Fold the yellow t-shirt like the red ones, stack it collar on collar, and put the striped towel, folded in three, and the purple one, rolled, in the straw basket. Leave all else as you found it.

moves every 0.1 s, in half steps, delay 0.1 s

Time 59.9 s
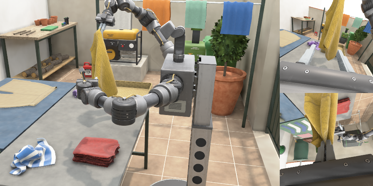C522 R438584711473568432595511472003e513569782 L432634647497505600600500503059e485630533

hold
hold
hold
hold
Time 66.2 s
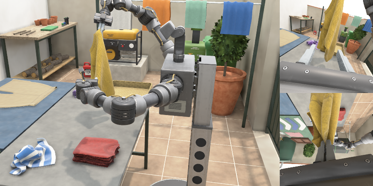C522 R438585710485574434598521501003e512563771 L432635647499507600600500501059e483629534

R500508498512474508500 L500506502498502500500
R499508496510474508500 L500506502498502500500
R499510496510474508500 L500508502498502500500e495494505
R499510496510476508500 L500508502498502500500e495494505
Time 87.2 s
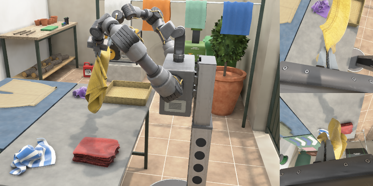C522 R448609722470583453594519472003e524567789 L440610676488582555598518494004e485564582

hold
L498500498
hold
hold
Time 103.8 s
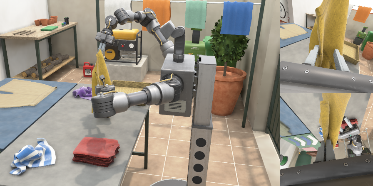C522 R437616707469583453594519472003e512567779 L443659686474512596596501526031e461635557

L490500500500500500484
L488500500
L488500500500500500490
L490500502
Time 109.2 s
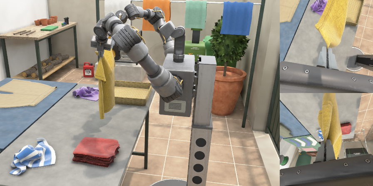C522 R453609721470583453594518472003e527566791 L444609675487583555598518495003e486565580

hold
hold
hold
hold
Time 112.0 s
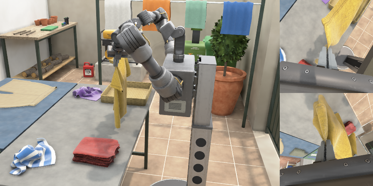C522 R476622718469588463572496431003e534568797 L467622668483587546597507522003e491564573

R508504499499506496500 L510506498
R504502499e507492495 L504504499
hold
hold
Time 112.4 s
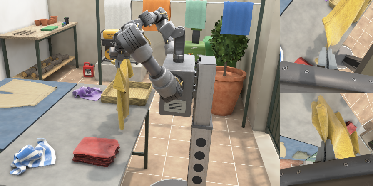C522 R477623718470588464569494428003e535567797 L468623668484588544597506523003e492564573

hold
hold
hold
hold
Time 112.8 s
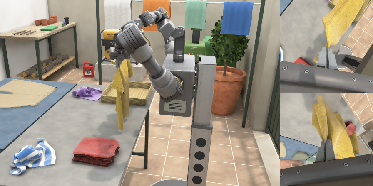C522 R477623717470588464569494428003e535567797 L469623668484588544597506523003e491564573

hold
hold
hold
hold
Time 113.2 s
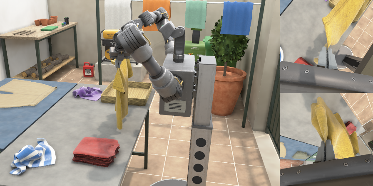C522 R477623717470588464569494428003e535567797 L469623668484588544597506523003e491564573

hold
hold
hold
hold
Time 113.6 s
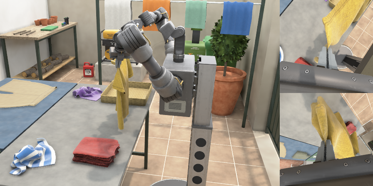C522 R477623717470588464569494428003e535567797 L469623668484588544597506523003e491564573

hold
hold
hold
hold
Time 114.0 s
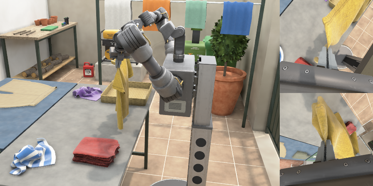C522 R477623717470588464569494428003e535567797 L469623668484588544597506523003e491564573

hold
hold
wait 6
R510498498500500498500 L510498498500502498500
R522496496499500494500 L524496496501504496500e509498492
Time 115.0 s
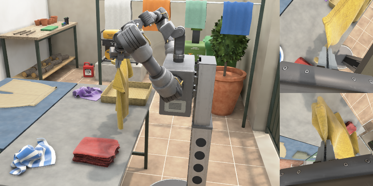C522 R478623717470588463569494428003e535567797 L469623668485588544597505523003e492564573

R541494493498498488500 L543492492500508490500e512500486
R561490489497496482500 L559490490498512486500e511502482
R575490487496496476500 L573490487497518482500e506508479
R577490486497494474500 L579490486498520480500e502512477
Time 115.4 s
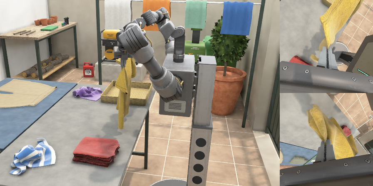C522 R489622715481590461569484430003e538568798 L480621666496589544599497515003e494564569

R577492486497494472500 L577492486498520478500
R575494487495494470500 L573492487498520478500
R569496488495494470500 L569494488498522478500
R563496489495494470500 L565496490498522478500
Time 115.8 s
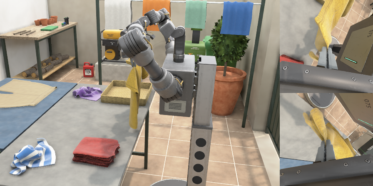C522 R505620713500591458568469433003e538570801 L496620663515589543599483500003e492567565

R557496490497494472500 L559498491498520478500
R553498491497494472500e486518513 L553498491498520478500e481516497
R547498492495494472500e482520511 L545498490498520478500e478516502
R541498493495494472500e476524512 L541498493497522480500
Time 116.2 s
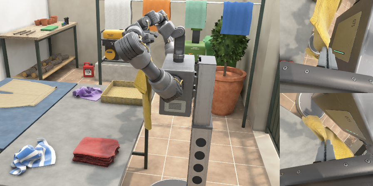C522 R516620710520588457563455437003e535573803 L507619661534586537594468487003e488571565

R532500496495494472500e470526511 L534500496498522480500
R524502498495496472500 L524500498498520480500
R518504497498496476500 L518504497497516482500
R513512496500496480500 L513512496495514485500
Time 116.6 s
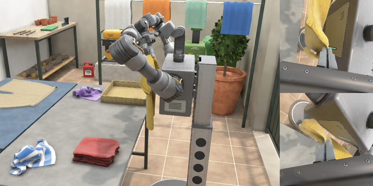C522 R521620710537582455555442440003e529579805 L513620660550581530586456475003e482575567

R511528496501496484500 L512530498496510489500
R510546498504498487500 L510546498496508491500
R508562499504498489500 L508562499497508492500
R506574499504498489500e468516491 L506574499497510492500
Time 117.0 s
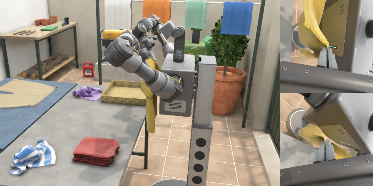C522 R524629709546578458550438440003e522582805 L515628660558578524581449470003e475579571

R504582499504496487500e461520489 L504582499497508492500
R504586499504498489500e455524488 L504586499497508492500e465526531
R502582500504498489500e451526486 L502584500497508492500e463526533
R502578500505498491500e452526484 L502578500497508494500e464528535
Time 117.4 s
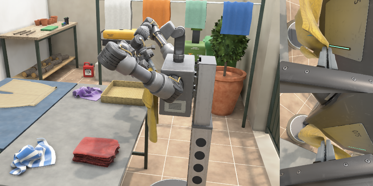C522 R524646709554575461546436439003e513587802 L516646660564575518576444467003e467584577

R498572500499496496500e459526485 L498572500e469528530
R496568501496492503500 L496568501e474526525
R492566501493492507500 L494568501e474528525
R488566502494492509500 L488566502500498502500
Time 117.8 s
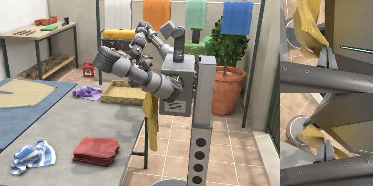C522 R524661709556574463549434442003e505593799 L515661660565574516574442466003e461591583

R483568505493492507500 L482568503501498504500
R480568503495492507500 L480568503
R476566504493492507500 L478566504
R474564505494492509500 L476564504501500504500e479534520
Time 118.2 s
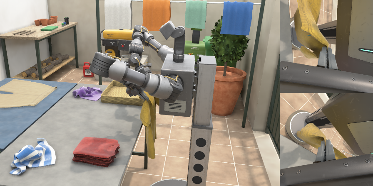C522 R520675710554575462555435449003e498601797 L511675661564575517575444466003e456599587

R474562505494492509500e474532488 L474562505e483532517
R472558505495492509500 L472558505501498504500e484532515
R472552505495492509500 L470552503501498504500e486532511
R470548503494490509500 L470548503501498506500e490526514
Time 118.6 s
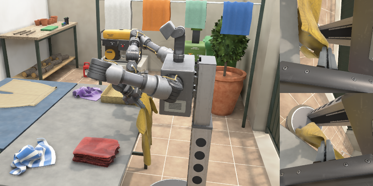C522 R514687711552577462562436455003e493608795 L506687662562576518577446466003e452606591

R467544506494490513500 L467544506499498508500
R461542507497490515500 L461542507500496510500
R453538508497490517500 L453540510500496510500
R449536509497490517500 L449538509500496510500
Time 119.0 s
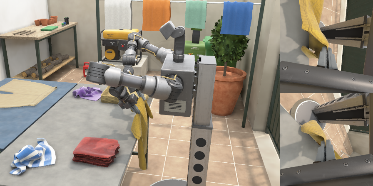C522 R506696712547580464571441462003e490612794 L498696663557580519581450468003e450610593

R445536508497490517500 L445536508500496512500
R441536510497490517500 L441534510500496512500
R437532511497490517500e490504488 L439534511500496512500e496506513
R435530512497490517500e490502488 L437532511500496512500e497504515
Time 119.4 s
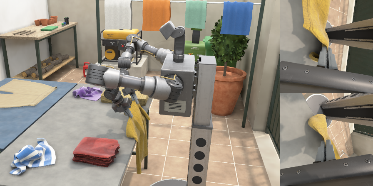C522 R494704714540584465580449469003e488615792 L485704665550584521585457470003e449612595

R435528512497490517500e490504488 L435528512500496512500e496504513
R435528512497490517500 L435526512500496512500e496508513
R435524512497492519500 L435524512502496512500e498504513
R439522511499492516500 L439522511500496512500e496506513
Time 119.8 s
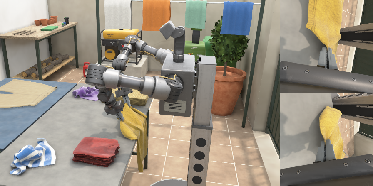C522 R480709717532588465587458476003e486616789 L472709668543588522589464472003e449614598

R439520511501494516500 L439520511500496512500e497504515
R439518509501496516500 L439518511500496512500
R437516511503496516500 L437518509500496512500
R437514511502496514500 L437516511500496514500
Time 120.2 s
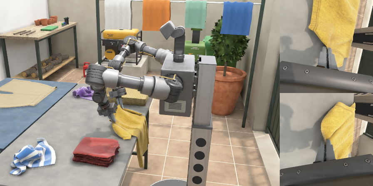C522 R468713719524591467592468479003e483617786 L459713670535591523592471475003e448615601

R437514511502496514500 L437516511500496514500
R435514512503498516500 L437514511500496514500
R435514512505498515500 L435512512500496512500
R435514512504496513500 L435512512500496512500
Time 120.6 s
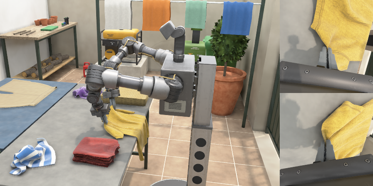C522 R454716721516594469596478481003e481618782 L446716672526594524595480477003e447617605

R437512511502496514500 L435514512498496513500
R435512512503496516500 L435514512499496514500e496520521
R435510512503498516500 L435512512500496514500e497516517
R435510510503498516500 L435510512500496514500e497514519
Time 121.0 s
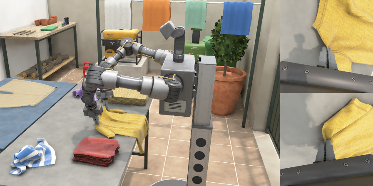C522 R441719724507596472598487483003e478619778 L432719675517596524597488480003e446620609

R435510510504498513500e489520482 L435510510500496512500e498510523
R437512511504500513500 L437510509500496512500
R437512511504502511500 L435512512499498514500
R435510512506502513500 L435510513499498514500e498524523
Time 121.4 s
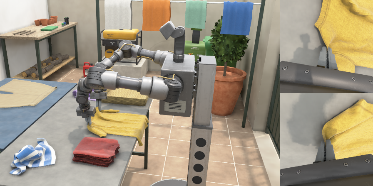C522 R427721726499597474598497483003e476623773 L419721677508597524598497482003e446622615

R435510512506502513500 L437510511498496513500
R435510512506502513500 L437510509500496512500
R435508512504504511500 L435510512499496514500
R435508512504504511500e487528472 L435510512499496514500
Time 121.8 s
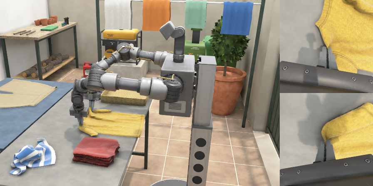C522 R414723728491597478598505482003e473627766 L405724679499597524599505484003e446628621

R441508510506504511500e489530472 L441506510498498513500e500530535
R451506509506502511500 L451506509500498510500
R465504506 L465506506499498508500
R476502504501502506500 L476502504
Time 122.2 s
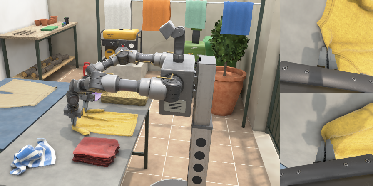C522 R403725731484597481597512480003e471632760 L395725681492597523598512486003e447633628

hold
R498500500500500502500 L498498500500500502500
hold
R500498498
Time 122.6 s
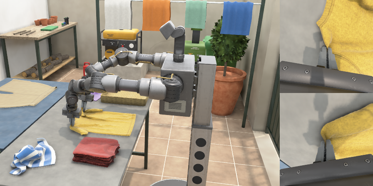C522 R402725731483597482597514480003e471632760 L393725681490597523598513486003e447634628

hold
hold
E500504
L500500500 E500521
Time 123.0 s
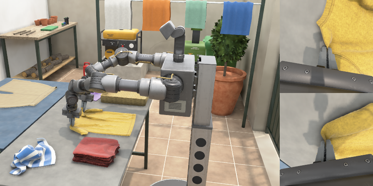C522 R402725731483597482597514480003e471632760 L393725681490597523598513486003e447634628

E500544
E500558
E500551
hold
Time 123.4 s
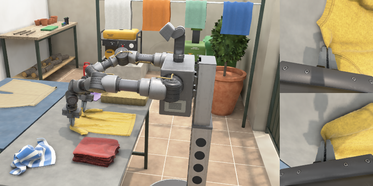C522 R402725731483597482597514480003e471632760 L393725681490597523598513486003e447634628

hold
hold
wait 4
R500500502
R501500504 L500500498
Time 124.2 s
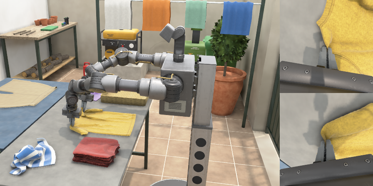C522 R402725731483597482597514480003e471632760 L393725681490597523598513486003e447634628

R501502508 L497502496
R502502512 L497502492
R502502514 L499502492
R502500514 L499500492
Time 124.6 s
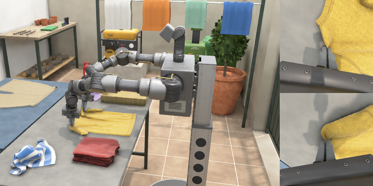C522 R402725733483597482597514480003e471632761 L393725680490597523598513486003e447634628

R502500510502500500500 L499500494
R501500506502500500510 L497500496500500500510
R500500502500500500509 L500500498500500500509
hold
